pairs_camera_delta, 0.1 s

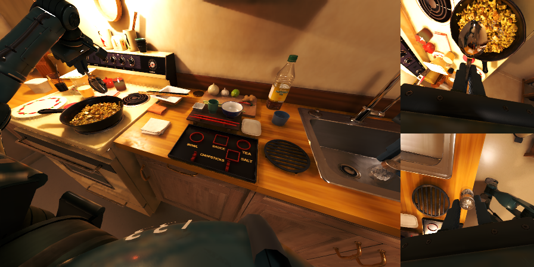R 410 64 280, 0 74 68, 8 68 -73, 28. L -451 -245 517, -45 32 84, -36 79 -50, 8. Base. Head 20 42. Camera 421, 0 -74 -67

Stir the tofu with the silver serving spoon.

R: position x=+0 y=+0 z=+0 grip=-9 | L: position x=-29 y=-4 z=+3 rotation rx=-1.5 ry=-0.6 rz=+9.6 grip=-8 | base forward=+0 left=+0 turn_left=+0.0
